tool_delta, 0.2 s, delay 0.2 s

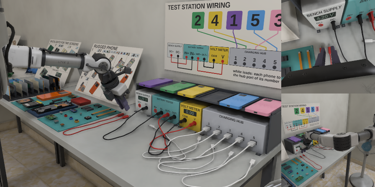R -71 354 1052, 36 87 34, 70 0 -72, 18. Camera 407, 0 27 96, 100 1 0

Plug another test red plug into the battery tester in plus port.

R487500517496500507500
